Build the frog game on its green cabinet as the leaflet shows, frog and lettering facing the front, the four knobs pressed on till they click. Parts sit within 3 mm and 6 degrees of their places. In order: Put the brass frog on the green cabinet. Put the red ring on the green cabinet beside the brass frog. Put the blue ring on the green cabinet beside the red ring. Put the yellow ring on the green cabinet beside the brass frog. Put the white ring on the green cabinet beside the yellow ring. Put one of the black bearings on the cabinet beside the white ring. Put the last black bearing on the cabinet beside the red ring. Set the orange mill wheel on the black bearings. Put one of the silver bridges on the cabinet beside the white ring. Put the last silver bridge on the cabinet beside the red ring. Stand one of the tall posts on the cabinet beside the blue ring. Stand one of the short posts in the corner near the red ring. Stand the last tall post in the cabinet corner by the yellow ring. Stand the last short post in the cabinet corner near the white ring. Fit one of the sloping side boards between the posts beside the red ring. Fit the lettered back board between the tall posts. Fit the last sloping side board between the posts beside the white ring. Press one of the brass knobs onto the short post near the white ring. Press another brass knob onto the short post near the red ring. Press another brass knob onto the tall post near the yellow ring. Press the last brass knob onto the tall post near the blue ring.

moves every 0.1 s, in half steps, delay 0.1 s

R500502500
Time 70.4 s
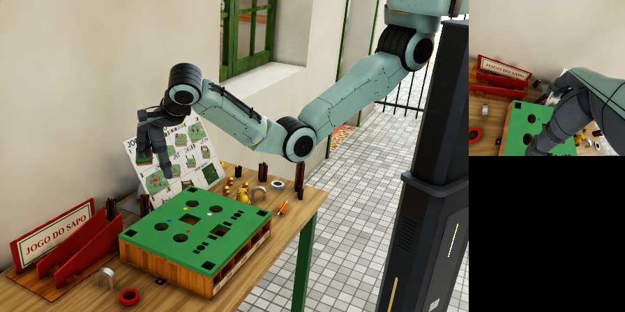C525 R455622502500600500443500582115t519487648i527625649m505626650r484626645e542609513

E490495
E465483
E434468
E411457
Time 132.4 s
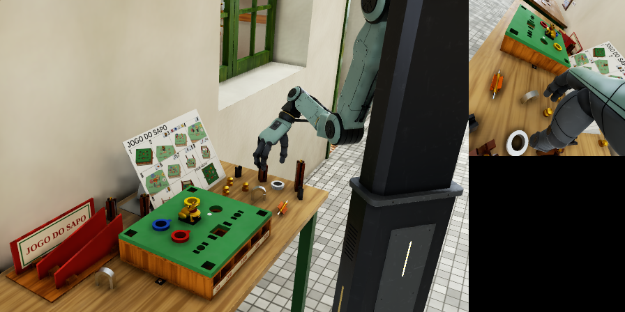C525 R546682632498600500421499439083t519505649i531607650m508607650r486548579e591622570

R529550528501482496500
R513540512
R503526502502496497500
R500512500501498498500
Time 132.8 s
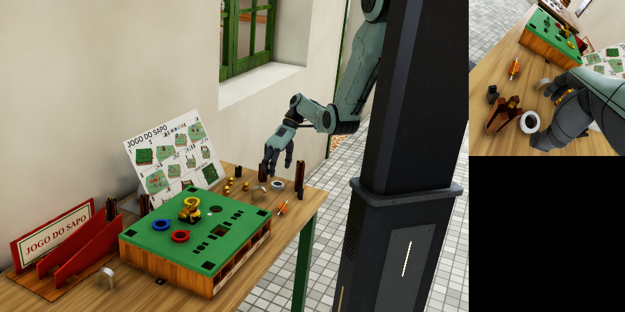C525 R552691637499600500428499431083t519505649i531607650m508607650r486548579e590618580

hold
hold
hold
R500516500t500504500i500497500m500497500
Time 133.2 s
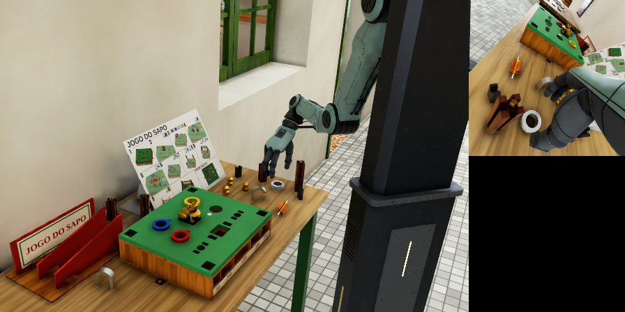C525 R552691637500600500428500430083t519505649i531607650m508607650r486548579e590618581

R498530499500502500500t500507500i500494500m500493500
R498544499500504500500t500510500i500491500m500490500
R500552500501504498500t500511500i500489500m500489500
R500548500t500511500i500489500m500489500
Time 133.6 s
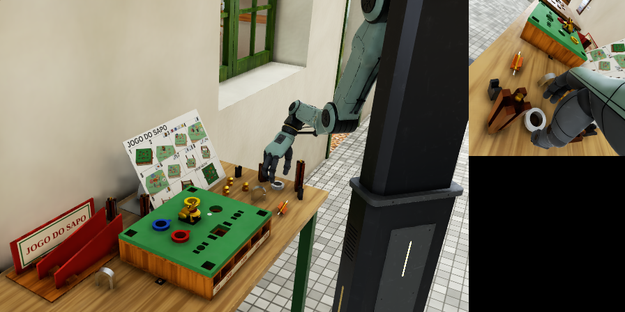C525 R552699637500600500427500431068t519513649i530600650m508600650r486548579e590618582

R499536502t500510500i500489500m500489500
R500526500t500509500i500489500m500489500
R500518500t500508500i500494500m500495500
R500510500t500498500i500499500m500499500
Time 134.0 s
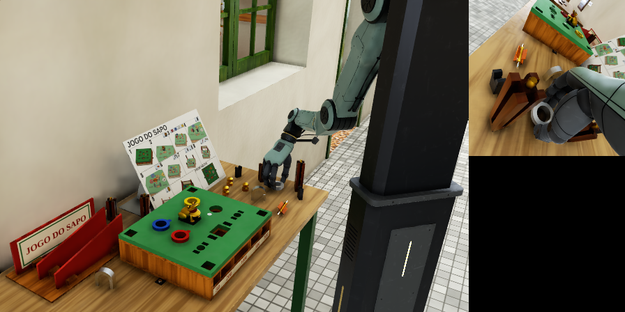C525 R552706637500600500427500432046t519522649i531587650m508587650r486548579e589616585

Rt501508499i499495499m500497499r500501499
Rt502518496i499490498m500492497r500500497
Rt503526494i499487497m500489496r500500496
Rr500500496
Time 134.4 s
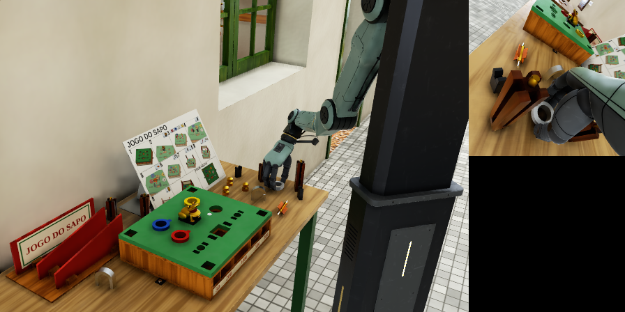C525 R552706637500600500427501432044t519524649i531587650m508586650r486548578e589616585

Rt502526494i498485497m499487497r500500497
Rr500500497
Rr500501497
Rm500488496r500501497
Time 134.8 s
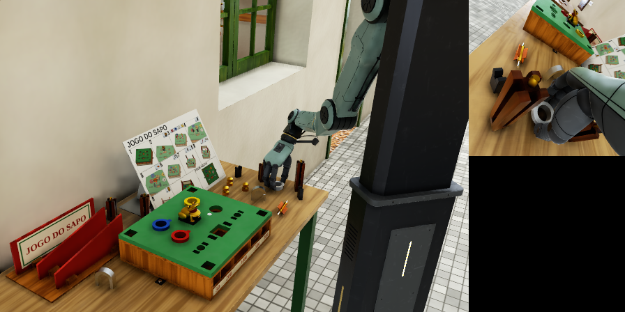C525 R552706637500600500427501432043t519524649i530587650m507585650r486548573e589616585

Rr500501497
hold
Rr500501497
R502504501
hold
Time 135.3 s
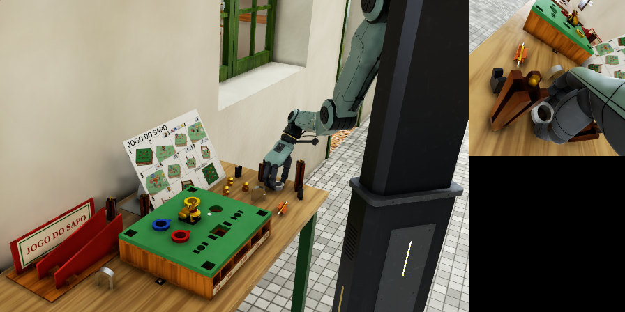C525 R552706637500600500427501432043t519524649i530586650m508585650r486550569e589616585

Rr500502499
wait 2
R500484500
R498462499500502500500
R491444491500506500500
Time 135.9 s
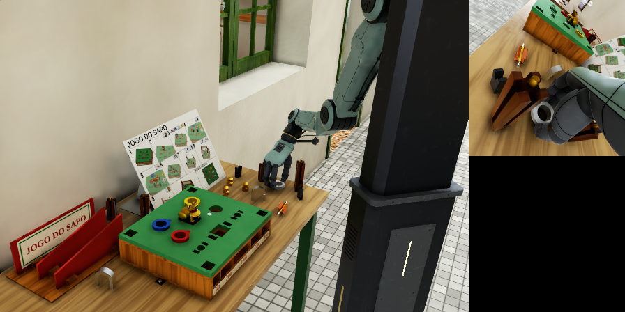C525 R552705637500600500427500432043t519524649i530586650m508585650r486552567e589616584

R487432481500510500500
R476432465500512500500
R461438448499512502500
R450448432497514500500
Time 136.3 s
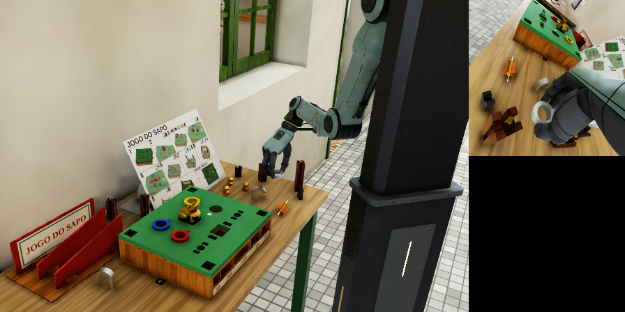C525 R549690633500600501422501437043t519524649i530586650m508585650r486552567e591621574

R440460420498514499500
R434474411500514500500
R430486405499516502500
R430494405499516502500
